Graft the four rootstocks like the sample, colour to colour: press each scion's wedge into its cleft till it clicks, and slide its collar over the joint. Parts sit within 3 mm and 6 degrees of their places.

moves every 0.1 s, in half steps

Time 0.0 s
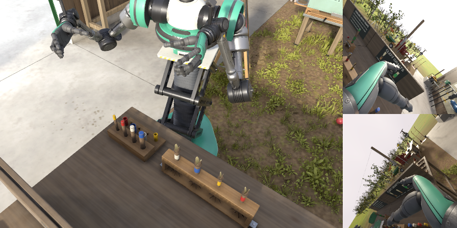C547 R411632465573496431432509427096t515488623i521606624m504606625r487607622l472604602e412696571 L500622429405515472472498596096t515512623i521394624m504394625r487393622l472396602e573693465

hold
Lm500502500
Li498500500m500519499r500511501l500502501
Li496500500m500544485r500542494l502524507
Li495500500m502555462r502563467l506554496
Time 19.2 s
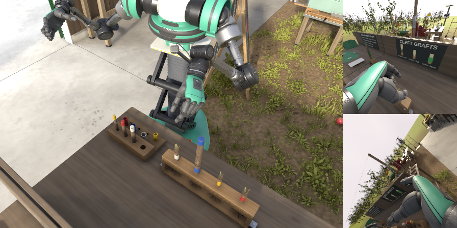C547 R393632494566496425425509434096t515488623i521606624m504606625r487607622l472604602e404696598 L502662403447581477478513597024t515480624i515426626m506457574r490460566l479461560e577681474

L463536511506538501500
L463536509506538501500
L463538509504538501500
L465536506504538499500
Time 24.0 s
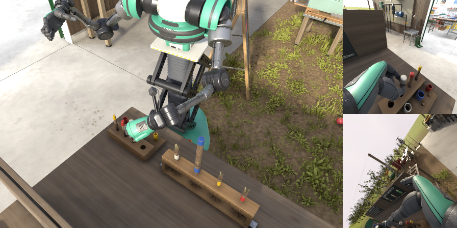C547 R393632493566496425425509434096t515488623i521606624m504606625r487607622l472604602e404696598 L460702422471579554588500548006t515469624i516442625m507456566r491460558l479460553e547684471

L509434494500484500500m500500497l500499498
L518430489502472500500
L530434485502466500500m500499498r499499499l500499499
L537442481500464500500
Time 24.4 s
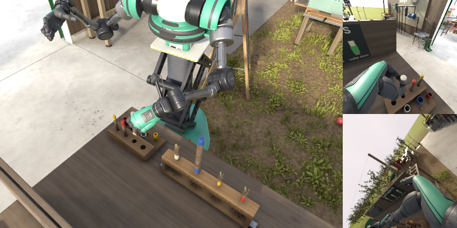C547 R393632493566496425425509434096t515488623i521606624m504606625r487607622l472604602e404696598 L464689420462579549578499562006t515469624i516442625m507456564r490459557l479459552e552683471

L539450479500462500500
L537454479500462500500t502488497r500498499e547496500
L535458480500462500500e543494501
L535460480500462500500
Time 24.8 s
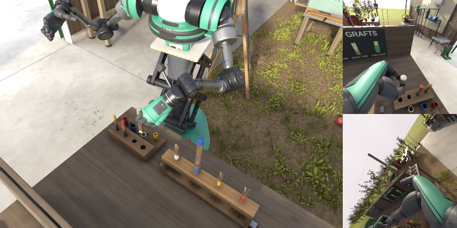C547 R393632493566496425425509434096t515488623i521606624m504606625r487607622l472604602e404696598 L472678415449579534555500584006t515469624i516442625m507455563r490457556l478459551e562683471

L535460480500462500500
L533462482500462500500
L531464482500460500500
L533464482500460498500
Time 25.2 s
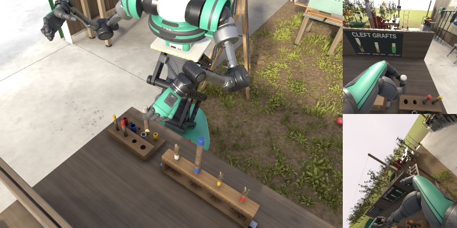C547 R393632493566496425425509434096t515488623i521606624m504606625r487607622l472604602e404696598 L479670410441579518529500596006t516469624i516442625m507455563r490457556l478459551e567682471

L533464482500462498500
L533464480500462500500
L535466480500462500500
L539468477500462500500
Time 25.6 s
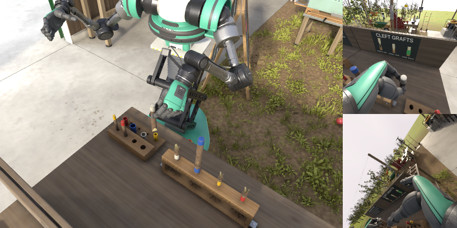C547 R393632493566496425425509434096t515488623i521606624m504606625r487607622l472604602e404696598 L486663405439579501501499600006t516469624i516442625m507455563r490457556l478459551e570679470

L541472477500462498500
L542476474500462498500
L546482472500462500500
L549490469500462500500
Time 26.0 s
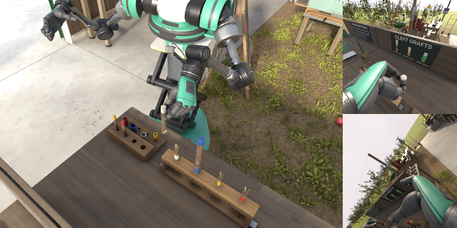C547 R393632493566496425425509434096t515488623i521606624m504606625r487607622l472604602e404696598 L496658398441579484473499596006t516469624i516442625m507455563r490457556l478459551e571677469

L551506467500464498500
L547520469500466498500
L535530478500474500500
L520528488500482500500
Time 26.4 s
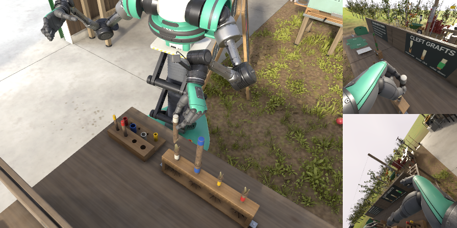C547 R393632493566496425425509434096t515488623i521606624m504606625r487607622l472604602e404696598 L505663392446579472453499588006t516469624i516442625m507455563r490457556l478459551e573677470

L509516496
L502504500
hold
hold
L502510502
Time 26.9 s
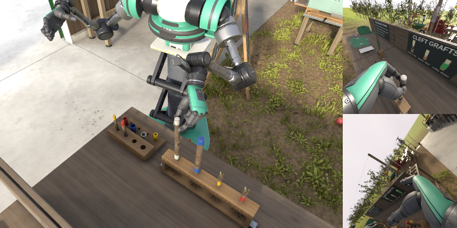C547 R393632493566496425425509434096t515488623i521606624m504606625r487607622l472604602e404696598 L506664392447579470451499587006t516469624i516442625m507455563r490457556l478459551e573678471

L505520503500502502500
L505524503
L502522502500500502500
L500522500
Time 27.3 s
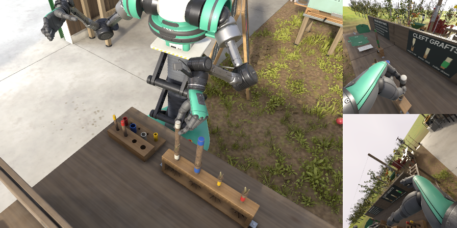C547 R393632493566496425425509434096t515488623i521606624m504606625r487607622l472604602e404696598 L506669392446579471451499587006t516469624i516442625m507455563r490457556l478459551e575681473

L500518500
L500514500
L502508500
hold
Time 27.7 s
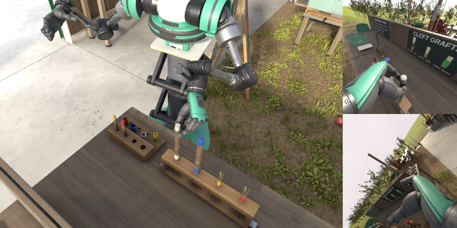C547 R393632493566496425425509434096t515488623i521606624m504606625r487607622l472604602e404696598 L506672392446579471451499587006t516469624i516442625m507455563r490457556l478459551e576682474

L500500500
hold
hold
Lt502491498i501509498
Lt500497499i500503499
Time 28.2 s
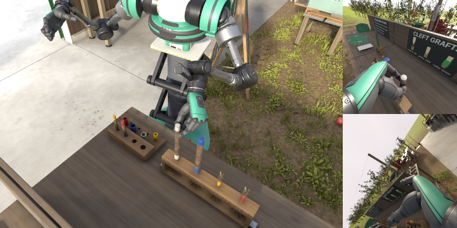C547 R393632493566496425425509434096t515488623i521606624m504606625r487607622l472604602e404696598 L506672392446579471451499587006t516469624i516441626m507455563r490457556l478459551e576682474

Lt500501500i500499500
Lt500501500
Lt500502500i500498500
Lt500502500i500498500
Lt500505500i500493500m500500502r500501501l500501501
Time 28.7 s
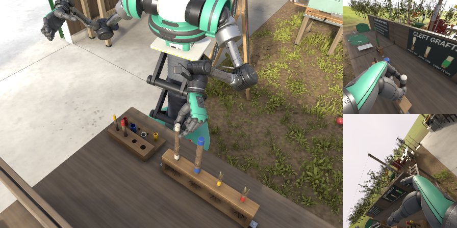C547 R393632493566496425425509434096t515488623i521606624m504606625r487607622l472604602e404696598 L506672392446579471451499587010t516472625i516439626m507455563r490457556l478459551e576682474

Lt499508500i499489500r500501502l500501504
Lt499505500m500501507r500502506l500501503
Lm500500506r500501504l501501506
Lm500500506
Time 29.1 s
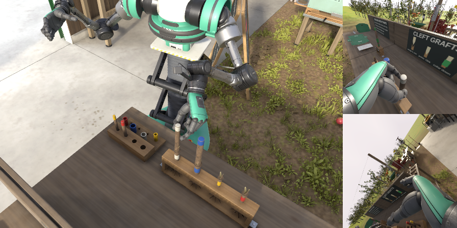C547 R393632493566496425425509434096t515488623i521606624m504606625r487607622l472604602e404696598 L506672392446579471451499587021t515478625i515428626m507456569r490459561l478460555e576682474

Lm500501505r500502503l501501504
L500498502r500502503l500500502
L503490504m500500502r500501503l500500501
L507480505
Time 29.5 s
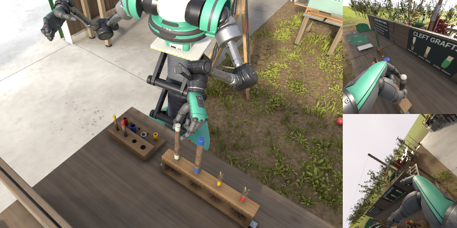C547 R393632493566496425425509434096t515488623i521606624m504606625r487607622l472604602e404696598 L506672393446579471451499587021t515478625i515428626m507457574r490461564l479461559e576682474

L505466505498500498500r500499501e505482491
L501456504495500497500r500499501
L494450509489500494500r500499501
L484452515480502491500
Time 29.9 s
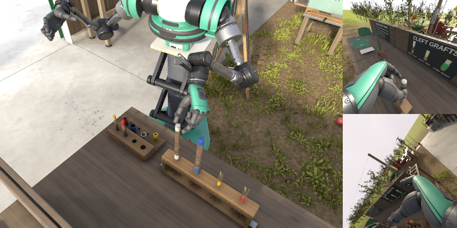C547 R393632493566496425425509434096t515488623i521606624m504606625r487607622l472604602e404696598 L507663394448579468451503587021t515478625i515428626m507456574r490460565l479461559e575678472

L478468522478502490500
L479488528482500491500
L485500521489500494500
L494504509
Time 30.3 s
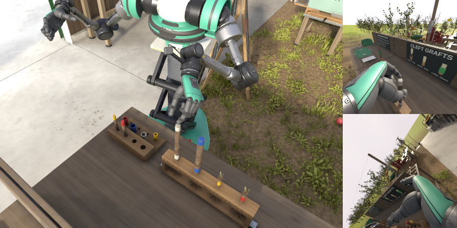C547 R393632493566496425425509434096t515488623i521606624m504606625r487607622l472604602e404696598 L503659398452577458452517586021t515478625i515428626m507456574r490460566l479461559e575678471

hold
hold
L500500500
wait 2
L502506500
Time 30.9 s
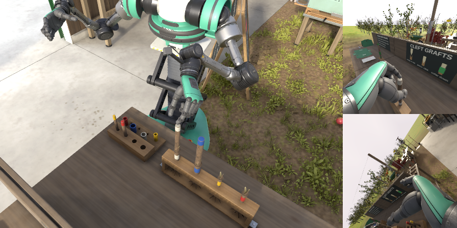C547 R393632493566496425425509434096t515488623i521606624m504606625r487607622l472604602e404696598 L502660398453577457452518586021t515478625i515428626m507456574r490460566l479461559e575679472

L502514498
L502516498
L500514498
L498518500
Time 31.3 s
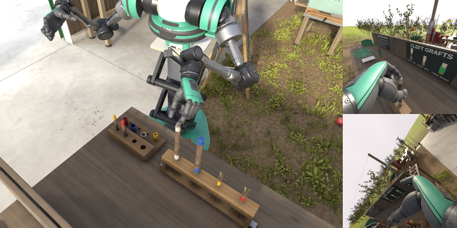C547 R393632494566496425425509434096t515488623i521606624m504606625r487607622l472604602e404695598 L503661398453577457452519586022t515478625i516427626m507456574r490460566l479461559e576680473

L498522498
L497526496i498503499
L497528496
L497528496i497503500
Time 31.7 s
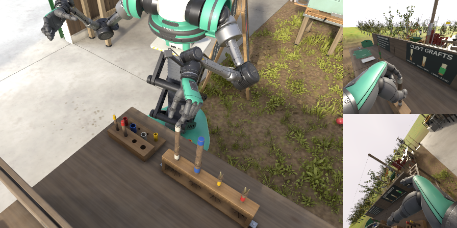C547 R393632494566496425425509434096t515488623i521606624m504606625r487607622l472604602e405696598 L503662398452576455452520585022t515478625i516426625m507456574r490460566l479461559e577680473

L497528494i497504500
Li497505500
hold
Li497505499
Li497506499
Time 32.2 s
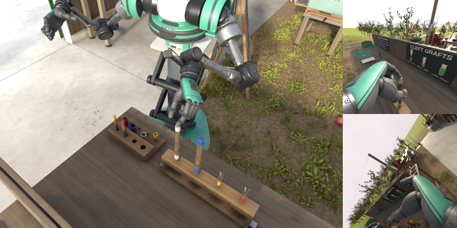C547 R393632494566496425425509434096t515488623i521606624m504606625r487607622l472604602e405696598 L503662398452575454452521585022t515478625i516427625m507456574r490460566l479461559e577680473

L499526494t500501500i497505499
L499514496
L502500498
L504480499
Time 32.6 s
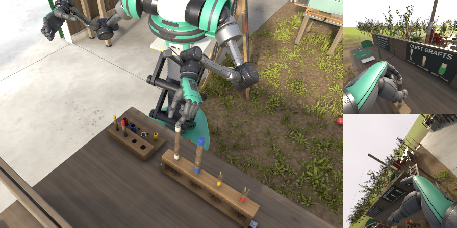C547 R393632494566496425425509434096t515488623i521606624m504606625r487607622l472604602e404696598 L502662398453576456453520586022t515479625i514428625m507456574r490460566l479461559e576680473

L505462507
L500454535504510501500i499499500e503480491
L488466559504520499500i500497501e514488500
L471494566506528499500
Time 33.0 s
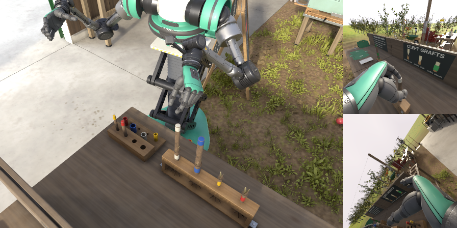C547 R393632494566496425425509434096t515488623i521606624m504606625r487607622l472604602e404695598 L501654406449578463461517590022t515479625i514428626m507456574r490460566l479461559e577677471

L452522561508536501500i501498500
L443542547508538501500
L445552532508538499500
L449556523508538499500
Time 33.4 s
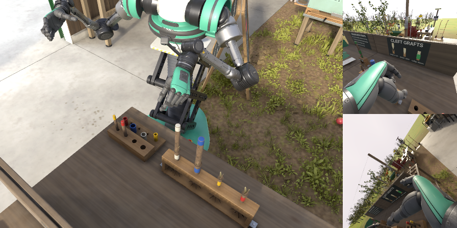C547 R393632493566496425425509434096t515488623i521606624m504606625r487607622l472604602e405695598 L489663416442580482487512598023t515479625i515427625m507456574r490460566l479461559e577681474

L450556517508538501500
L451556513508536501500
L451556509508536499500
L450558507506538499500
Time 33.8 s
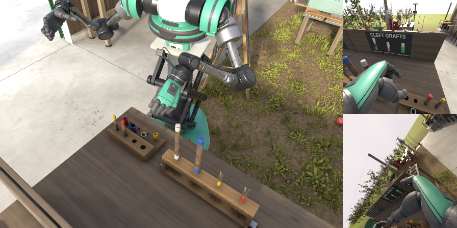C547 R393632493566496425425509434096t515488623i521606624m504606625r487607622l472604602e405695598 L480674419441581501510507599023t515479625i515427625m507456574r490460566l479461559e575685476

L450558507506538501500
L450560507508536501500
L448560507508536501500
L447564509506536499500
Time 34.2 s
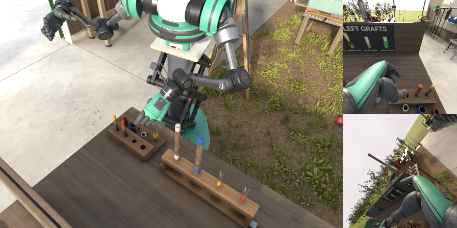C547 R393632493566496425425509434096t515488623i521606624m504606625r487607622l472604602e405695598 L468688422445580523540501591023t515479625i515427625m507456574r490460566l479461559e570688476

L443566512506536499500
L444562516506532499500
L450554517506526501500
L462540515504518501500
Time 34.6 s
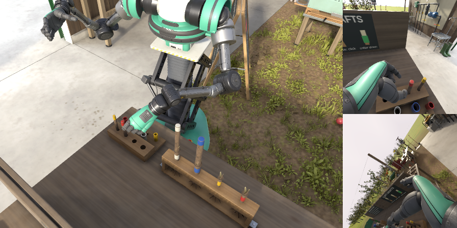C547 R393632493566496425425509434096t515488623i521606624m504606625r487607622l472604602e405695598 L457701425452579539560497580023t515479625i515427625m507456574r490460566l479461559e560690475

L476526512502510500500
L487512508500504500500
L493506505500502500500
L496504503
